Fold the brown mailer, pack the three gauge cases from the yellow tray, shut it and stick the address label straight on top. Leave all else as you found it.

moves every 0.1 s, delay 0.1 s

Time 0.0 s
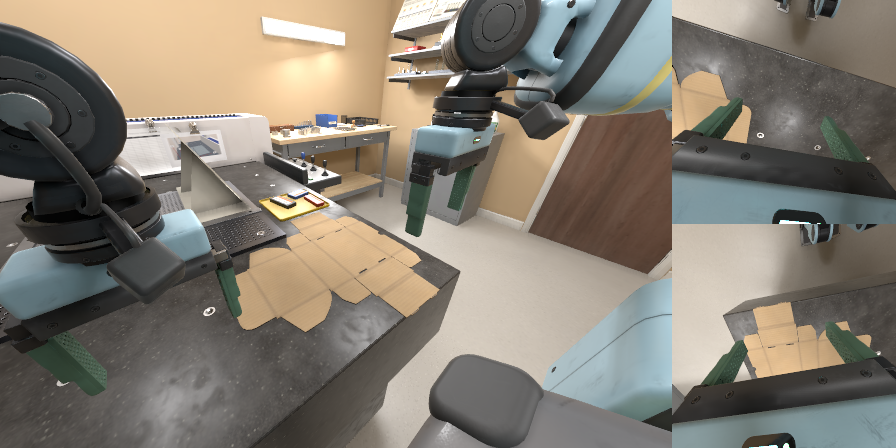C529 R539542324499600500424499435110e612504305 L459557285499600500424500435110e410515227 E460530

hold
R500497500 L500497500e499505503
R500490499e501486495 L500489500e498509506
R500481499e501476492 L500481500e500506508
R500475500e500472491 L500476499e502500507
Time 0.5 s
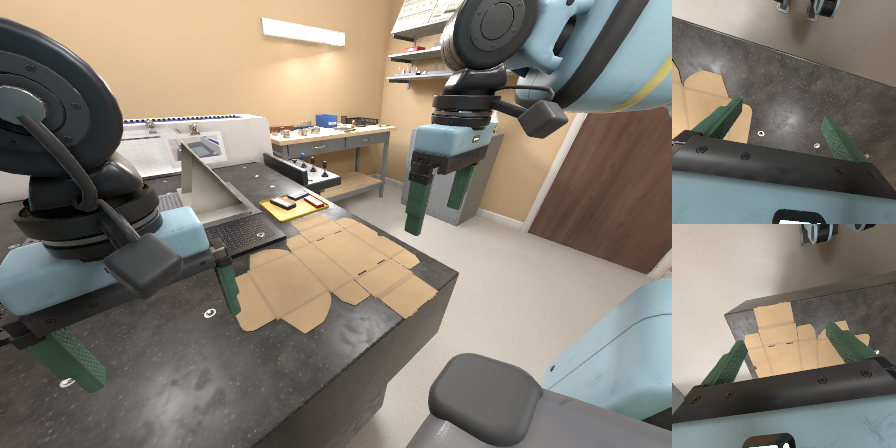C529 R538541325499600500424499435110e611504305 L459557286499600501424500435110e409519229 E460530

R501475500e499473492 L500475499e503496506
R500479500e500476494 L500479500e503495504
R500484501e500478496 L500484501e503495504
R499491501e501482499 L499492501e501499503
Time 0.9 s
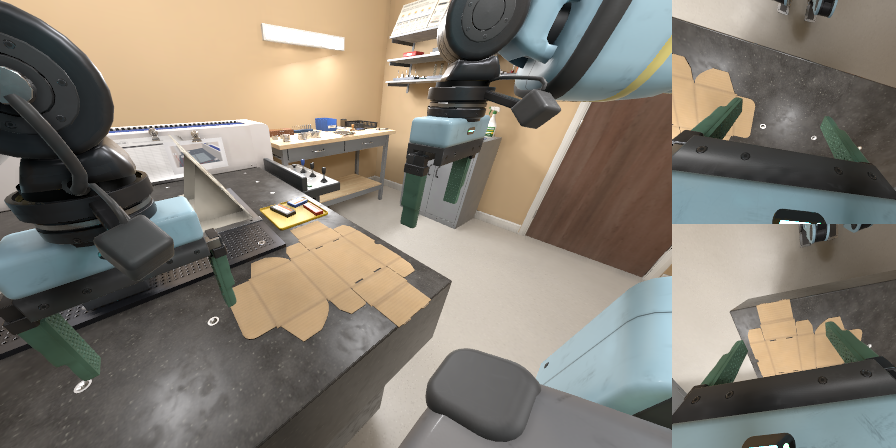C529 R537540326499600500424499435110e609501303 L457555287499600501424500435110e409526233 E460530

Re500491500 Le500503502
hold
hold
hold
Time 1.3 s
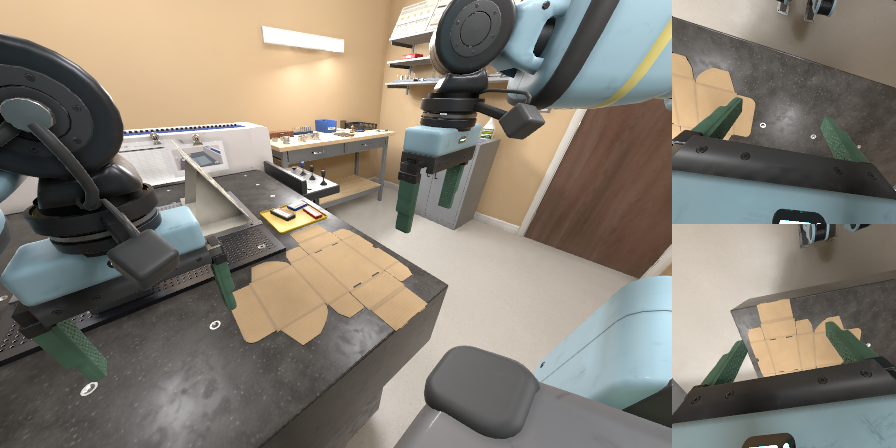C529 R536542327499600499424499435110e609500304 L456558288499600500424500435110e408531235 E460530

hold
hold
B499498501
B499496503
B498494504
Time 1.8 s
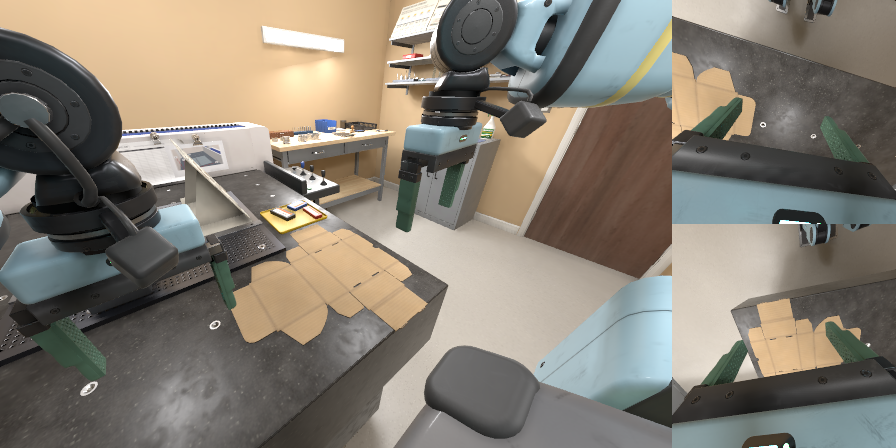C529 R536542327499600500424499435110e609500304 L457557288499600500424500435110e409530235 E460530

B497493505
B497491506
B496489508
B495487509
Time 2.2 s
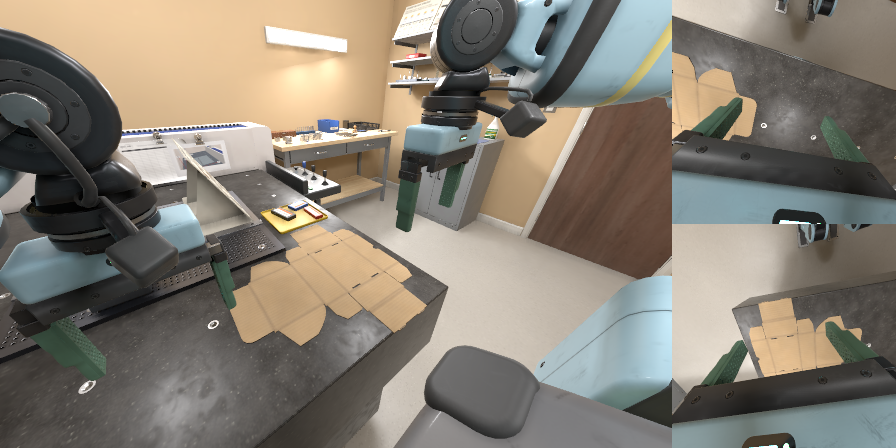C529 R536542327499600500424499435110e609500304 L457557288499600501424500435110e408530235 E460530

B495485510
L501500500 B495483511
B494482513
B493480514
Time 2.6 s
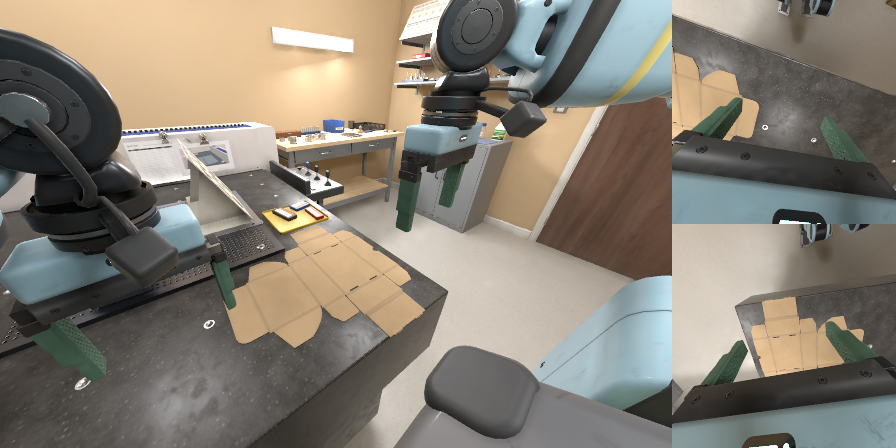C529 R536542327499600500424499435110e609500304 L457557288499600501424500435110e408530235 E460530

B492479515
B492477516
B492475517
B491474518
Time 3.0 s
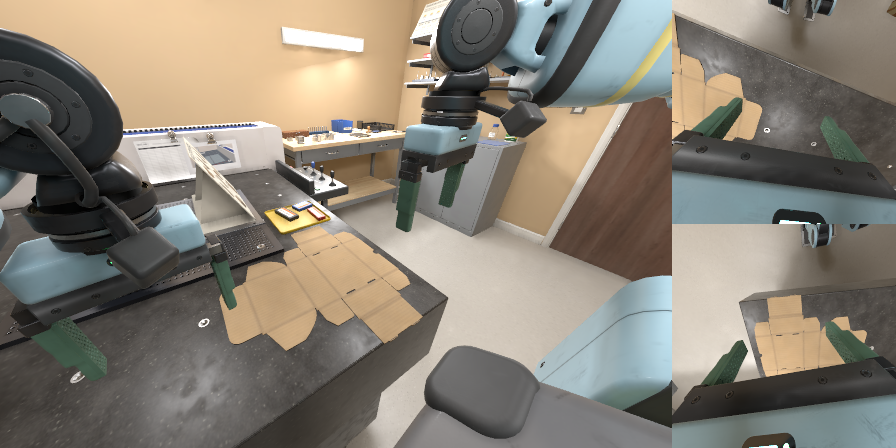C529 R536542327499600500424499435110e609500304 L457557288499600501424500435110e408530235 E460530

B490472519
B490471520
B490470521
B489469522
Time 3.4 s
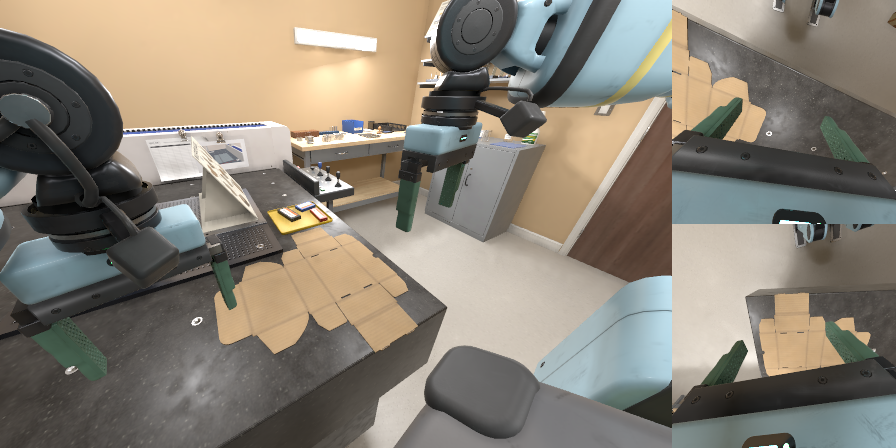C529 R536542327499600500424499435110e609500304 L457557288499600501424500435110e408530235 E460530

B489467523
B489466524
B488465524
B488464525
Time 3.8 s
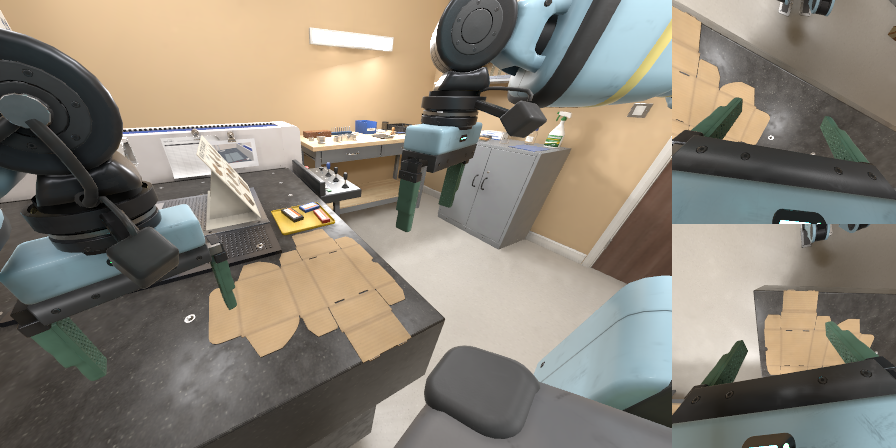C529 R536542327499600500424499435110e609500304 L457557288499600501424500435110e408530235 E460530

B488463525
B487462526
B487461527
B487461527
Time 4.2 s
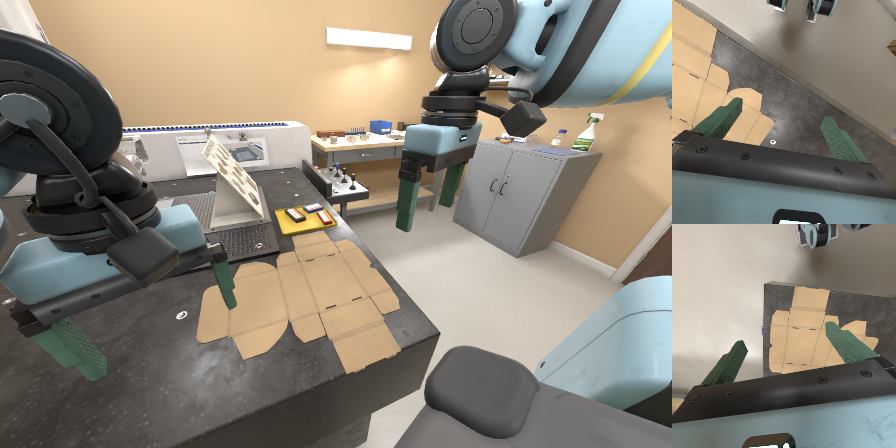C529 R536542327500600500424499435110e609500303 L457557288499600501424500435110e409530235 E460530

B487460527
B487460527
B487460528
B486459529
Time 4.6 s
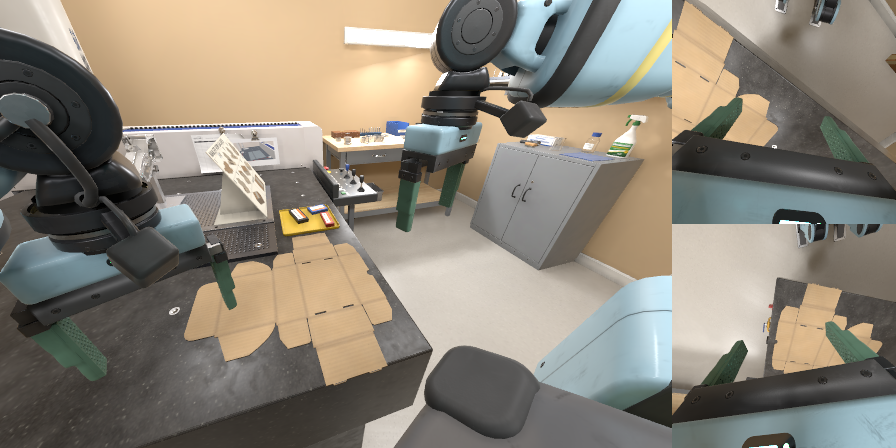C529 R536542327499600500424499435110e609500303 L457557288499600501424500435110e408530235 E460530

B486459529
B486459528
B486459528
B486459528
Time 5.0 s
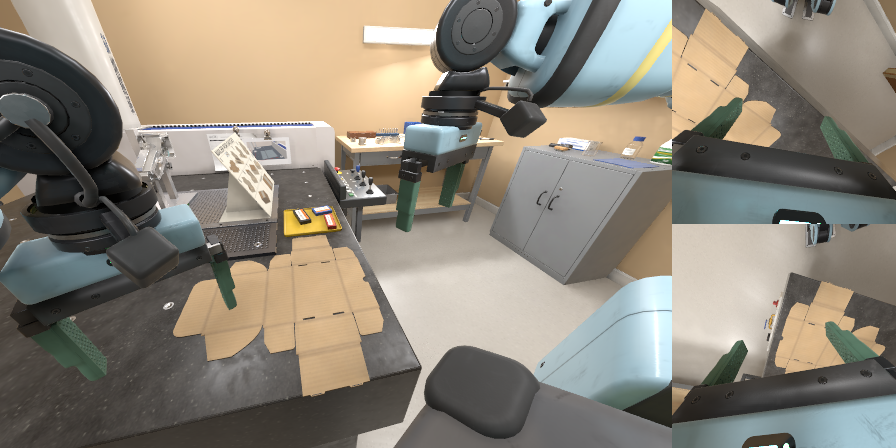C529 R536542327499600500424499435110e608500304 L457557288499600501424500435110e408530235 E460530

B487459528
B487459528
B487459528
B486460528
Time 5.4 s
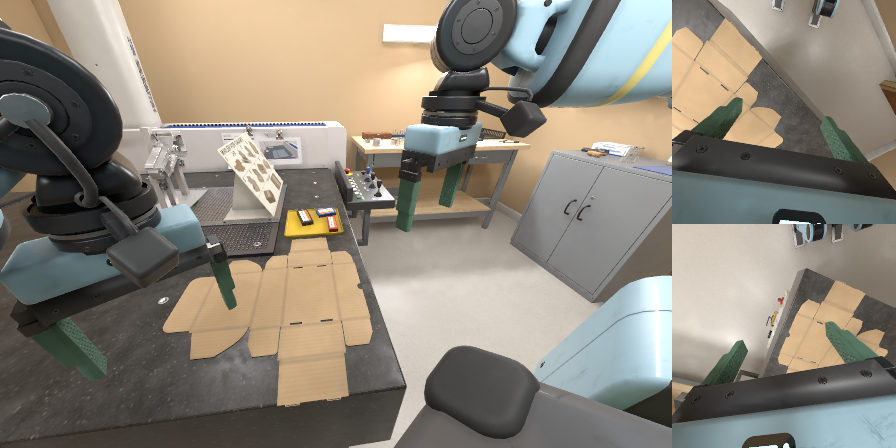C529 R536542327499600500424499435110e608500304 L457557288499600501424500435110e408530235 E460530

B487461528
R500500500 B487461527
B487462526
B487462526
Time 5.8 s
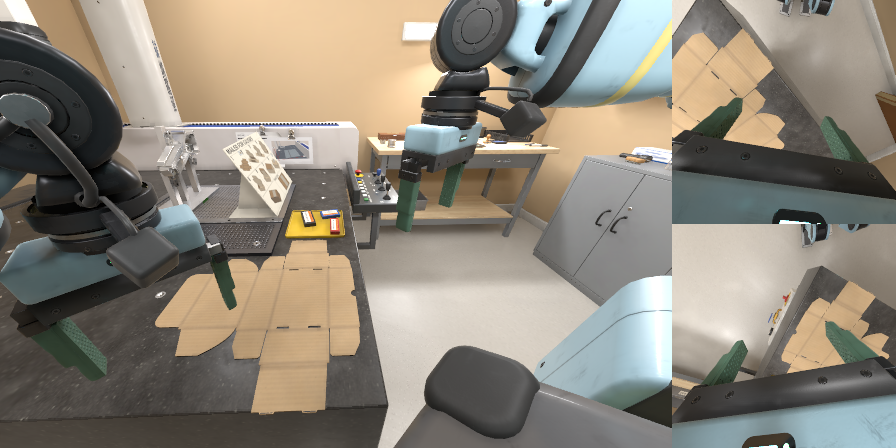C529 R536542327499600500424499435110e609500304 L457557288499600501424500435110e408530235 E460530

B488463525
B488464525
B488465524
B489466523
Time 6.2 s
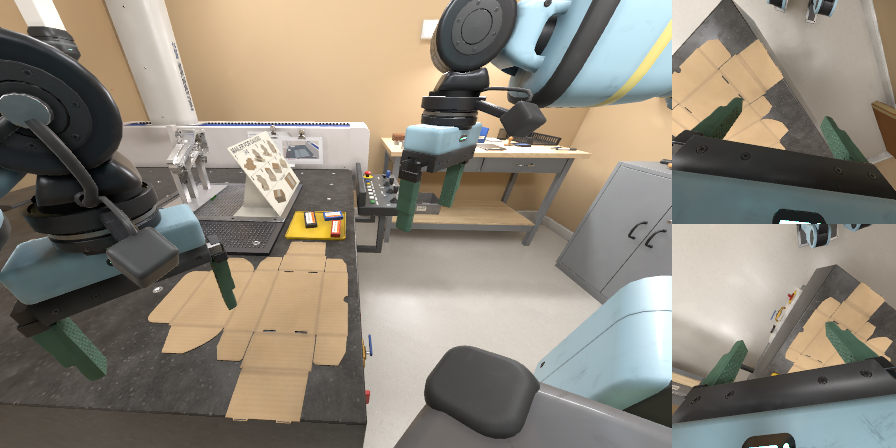C529 R536542327499600499424499435110e608500304 L457557288499600501424500435110e408530235 E460530

B489468523
B489469522
B490470521
B490471520
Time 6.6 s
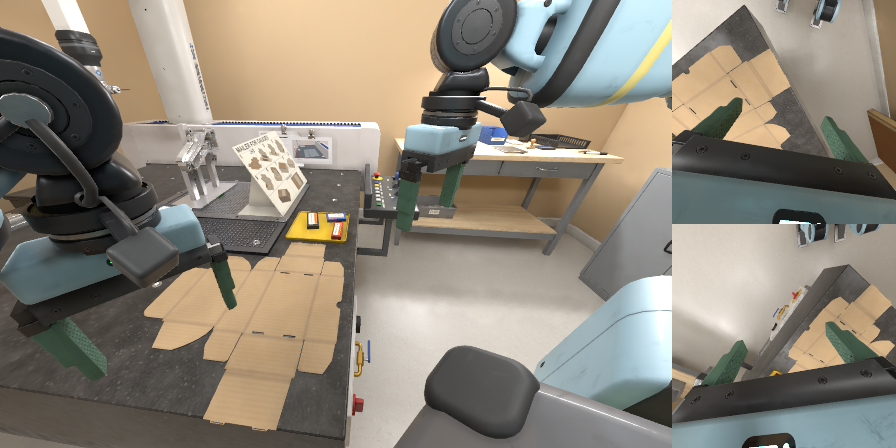C529 R536542327499600499424499435110e609500303 L457557288499600500424500435110e408530235 E460530

B491473519
B491474518
B492475517
B492477516
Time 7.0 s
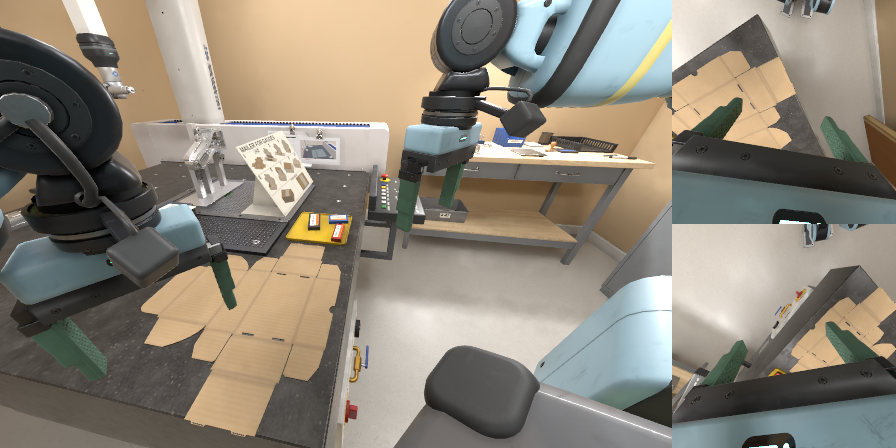C529 R536542327499600499424499435110e609500303 L457557288499600501424500435110e408530235 E460530

B492479514
B493481513
B494482513
B495484512
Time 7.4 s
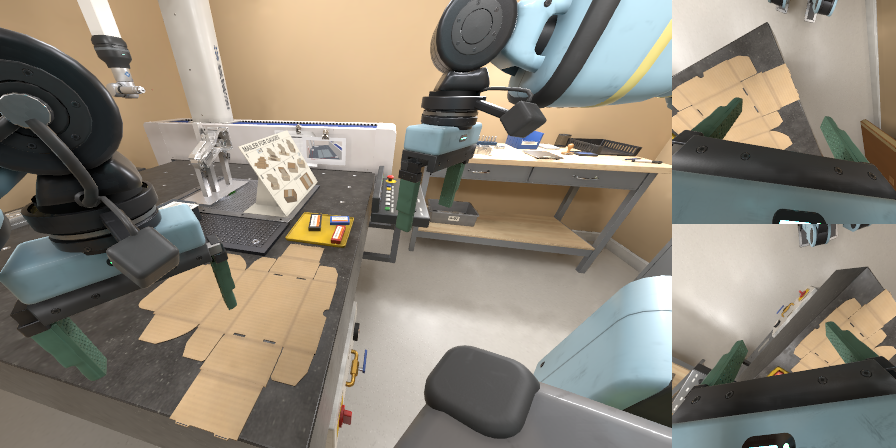C529 R536542327499600500424499435110e608500304 L457557288499600501424500435110e408530235 E460530

B495485510
B495487508
B496489507
B497492506
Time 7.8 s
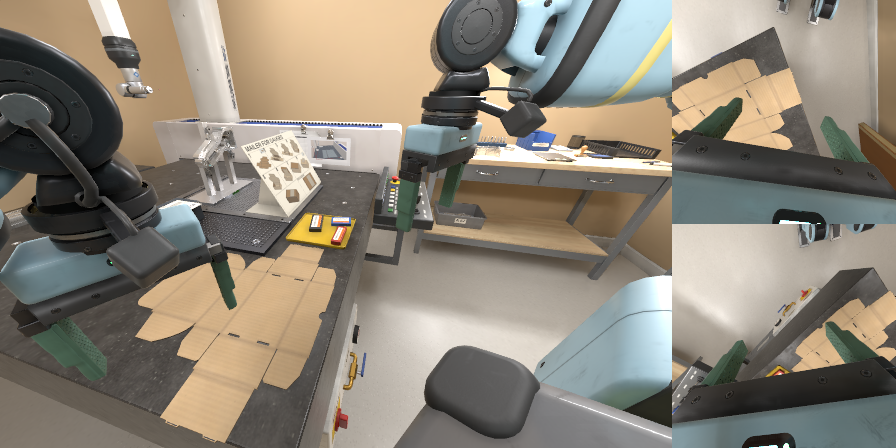C529 R536542327499600499424499435110e609500303 L457557288499600500424500435110e408530235 E460530

B498493505
B498495504
B499497502
hold
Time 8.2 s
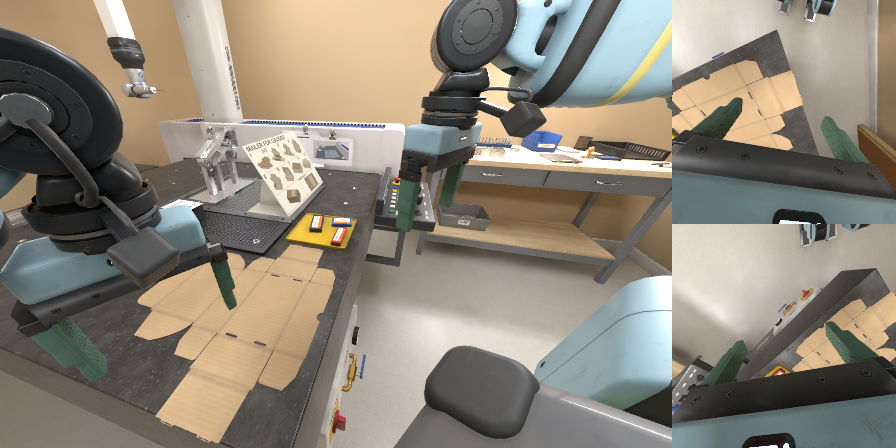C529 R536542327499600499424499435110e609500303 L457557288499600500424500435110e408530235 E460530

B500498501
B500496503
B500494505
B501491506
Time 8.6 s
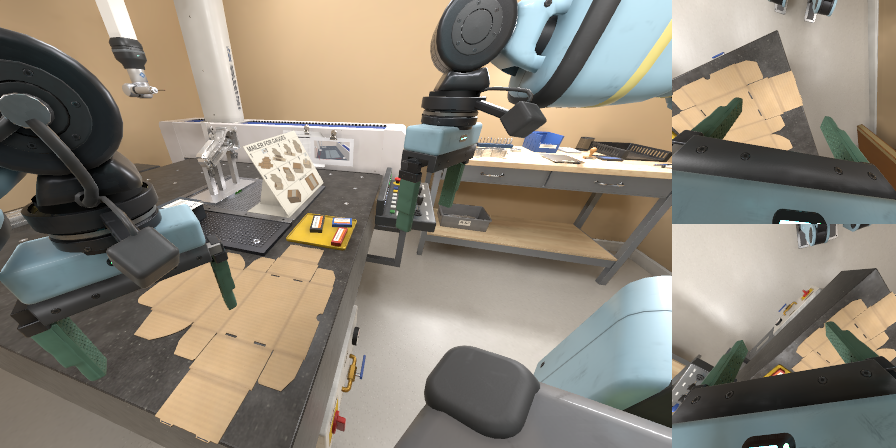C529 R536542327499600500424499435110e609500304 L457557288499600501424500435110e409530235 E460530

B501488508
B501485510
B501482511
B502480513
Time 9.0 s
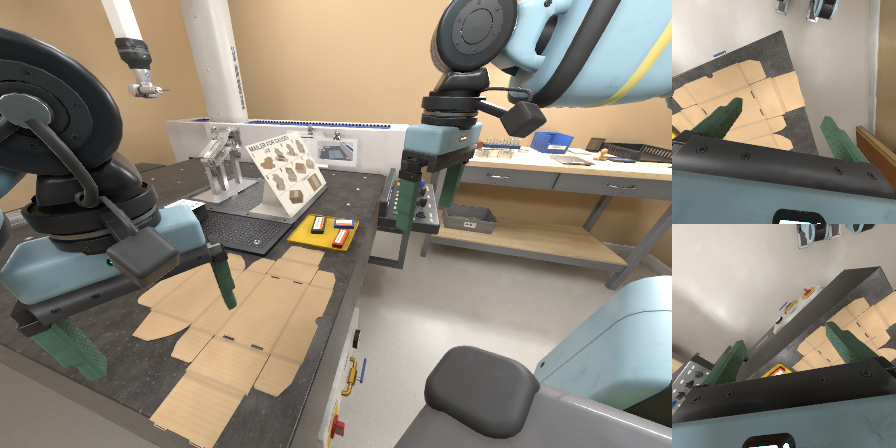C529 R536542327499600500424499435110e609500304 L457557288499600501424500435110e409530235 E460530

B502478515
B502476516
B503474518
B503472519
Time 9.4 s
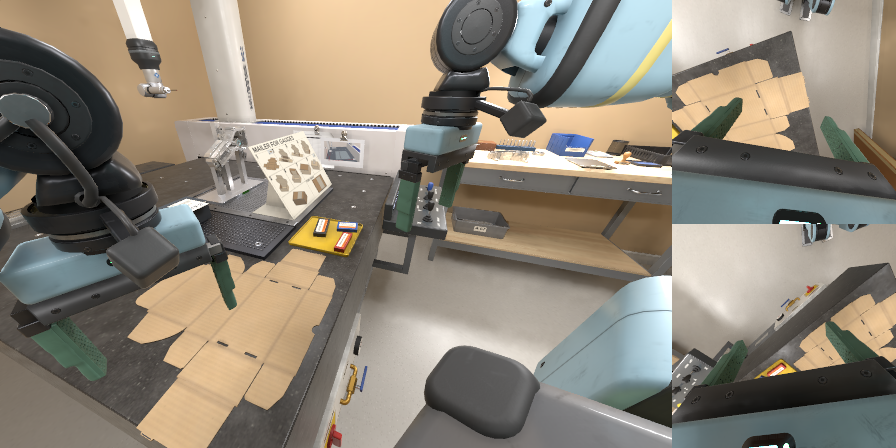C529 R536542327499600500424499435110e609500304 L457557288499600501424500435110e409530235 E460530

B503469520
B503468521
B503466523
B504465524
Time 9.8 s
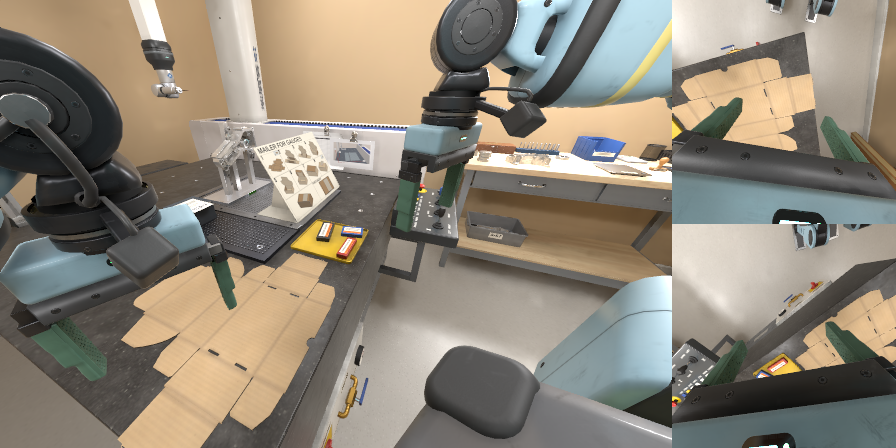C529 R536542327499600500424499435110e609500304 L457557288499600501424500435110e408530235 E460530

B504464525
B504463525
B504462525
B504461526
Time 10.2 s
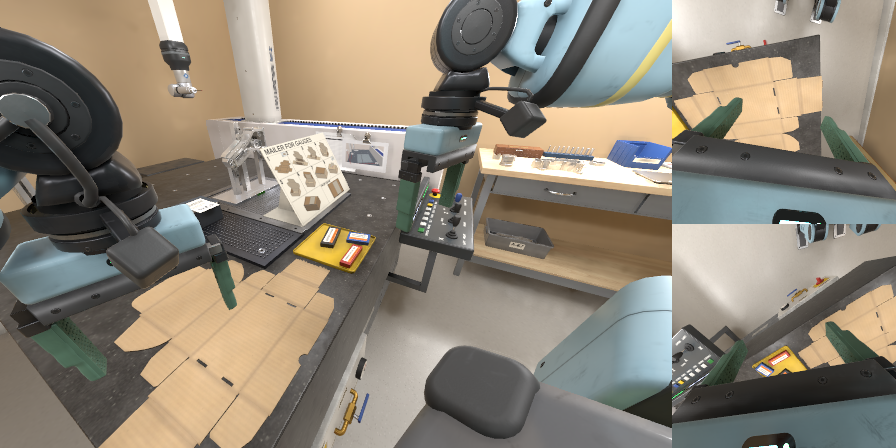C529 R536542327499600500424499435110e609500303 L457557288499600501424500435110e408530235 E460530

B504461527
B504460527
B504460526
B504461526
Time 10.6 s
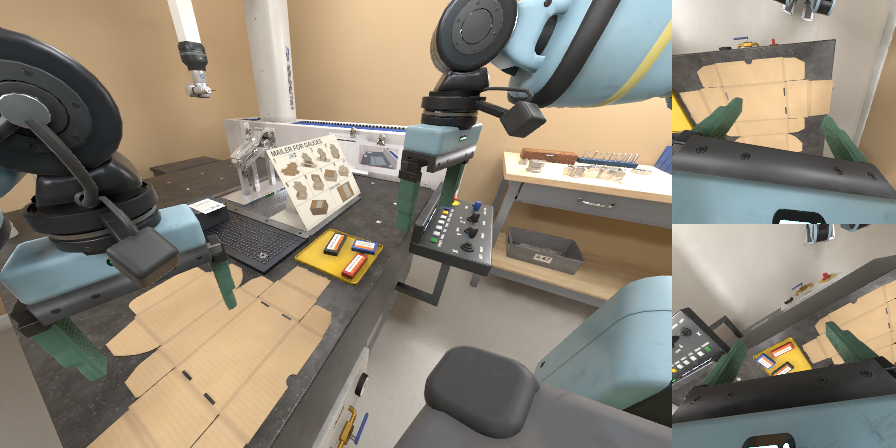C529 R536542327499600500424499435110e609500304 L457557288499600501424500435110e408530235 E460530

B504461527
B504461526
B504462526
B504463525
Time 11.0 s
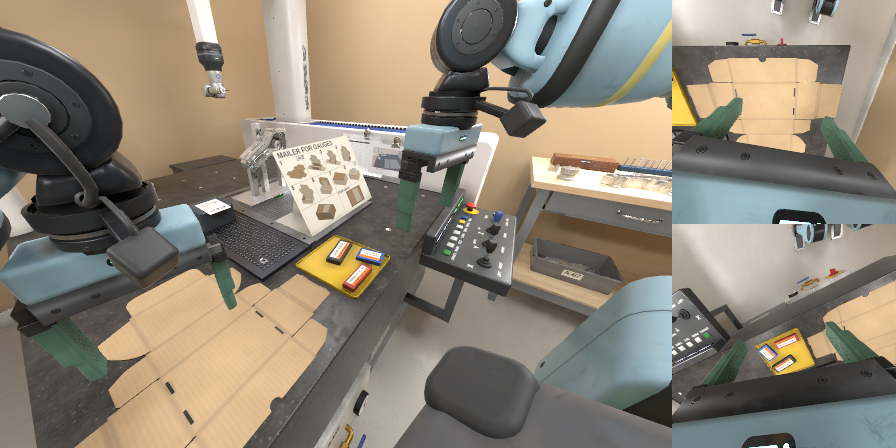C529 R536542327499600500424499435110e609500304 L457557288499600501424500435110e408530235 E460530

B504464524
B503465523
B503466523
B503468522
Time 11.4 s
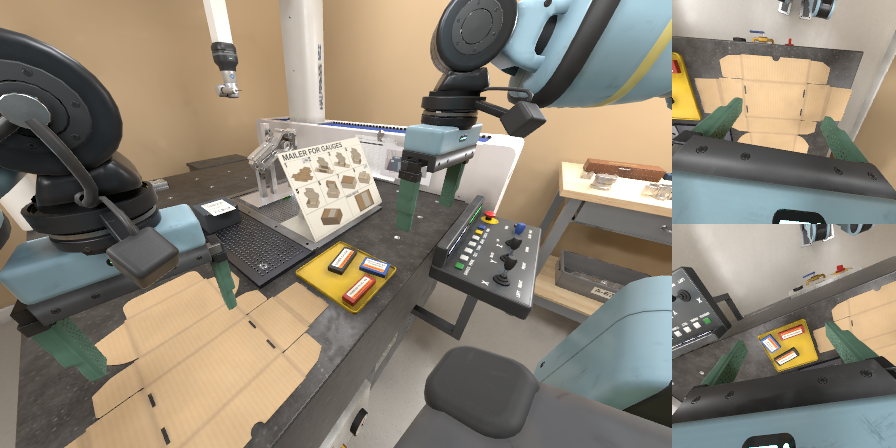C529 R536542327499600499424499435110e609500303 L457557288499600501424500435110e408530235 E460530

B503470520
B503472519
B503474518
B502476516
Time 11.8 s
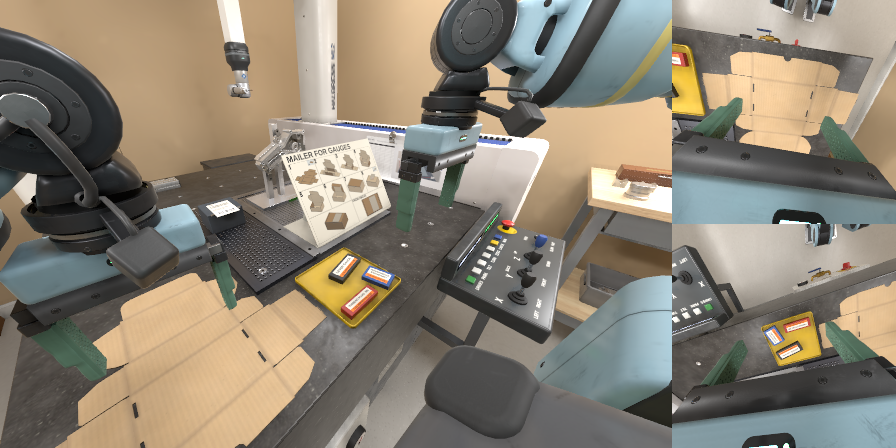C529 R536542327499600499424499435110e609500303 L457557288499600500424500435110e408530235 E460530

B502478514
B502480513
B501483512
B501486510
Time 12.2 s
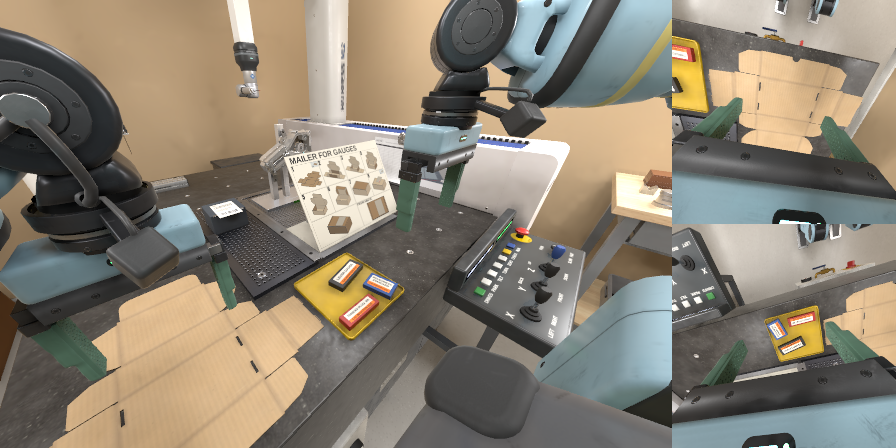C529 R536542327499600499424499435110e608500303 L457557288499600500424500435110e408530235 E460530

B501489508
B501491506
B500494504
B500496502
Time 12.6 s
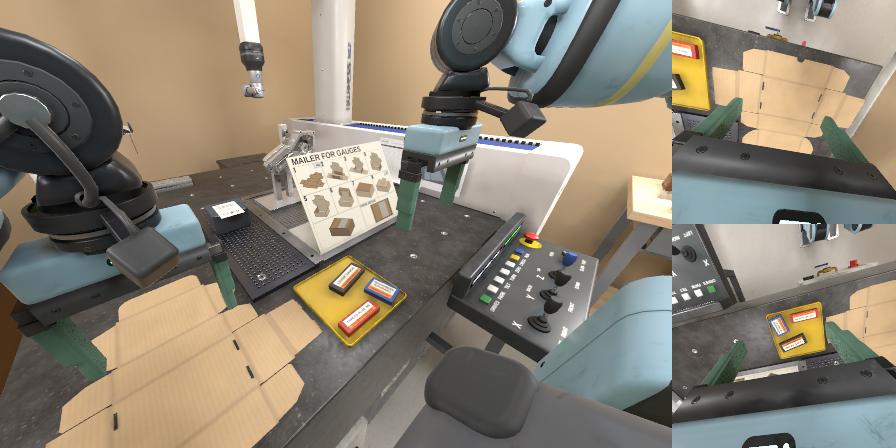C529 R536542327499600499424499435110e609500303 L457557288499600500424500435110e408530235 E460530

hold
hold
hold
E507504
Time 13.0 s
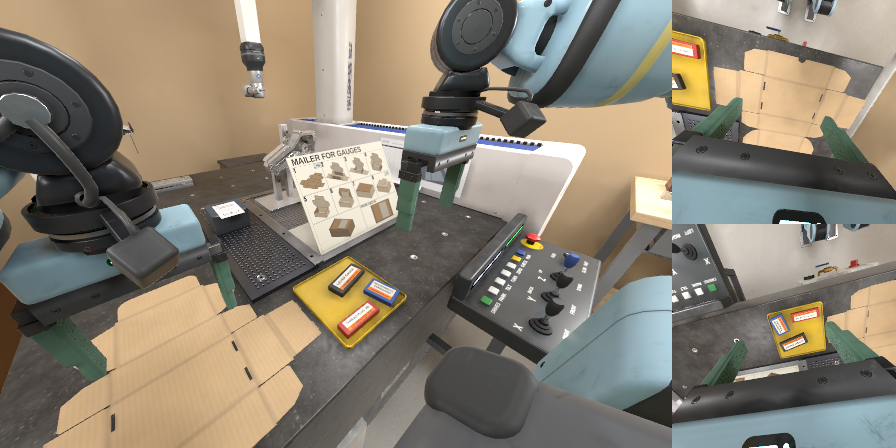C529 R536542327499600499424499435110e609500304 L457557288499600500424500435110e408530235 E460530

E530518
E560536
E585551
E590555
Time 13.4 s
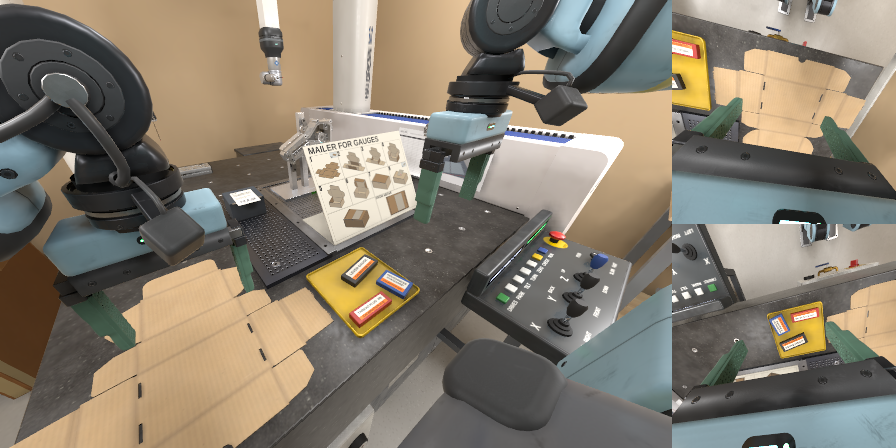C533 R546540324499600500418499443110e616499293 L463556293499600501418500443110e410529245 E466534

E572544
hold
hold
hold
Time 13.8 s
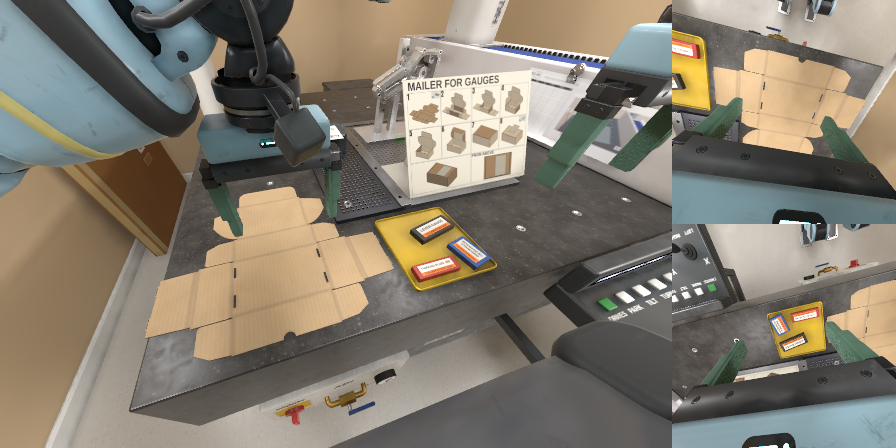C544 R575536306499600500404499472110e631494254 L486552304499600501404500472110e420524276 E484545

hold
hold
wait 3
L501500499500499499500
L503501498499498498500
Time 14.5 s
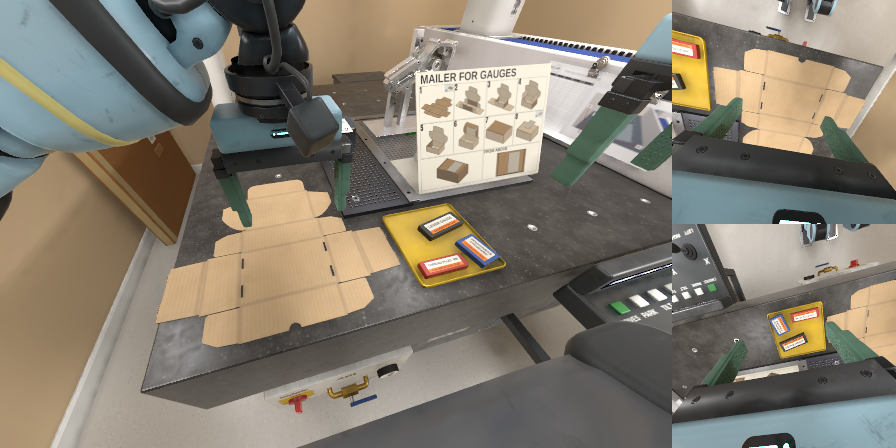C545 R577536305499600500403499474110e631494252 L488551304500600501403500474110e421524278 E486546

L505502497498497497500
L508502496497496495500e497500499
L510502495497495493500e497499499
L512502494496493492500e496501499
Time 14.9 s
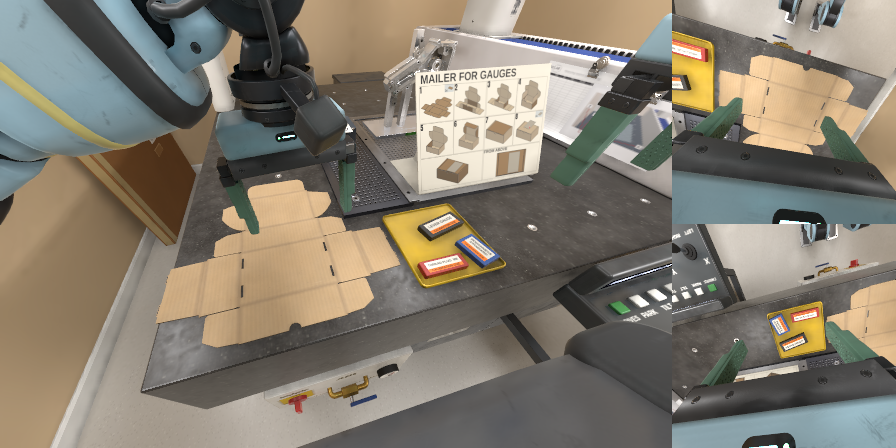C545 R577536305499600500403499474110e631494252 L491552303506600498405505469110e421525278 E486546

L514502491494491491500e495503499
L517501490493489490500e495503499
L518501489491488489500e495503499
L520498488489486488500e493502498
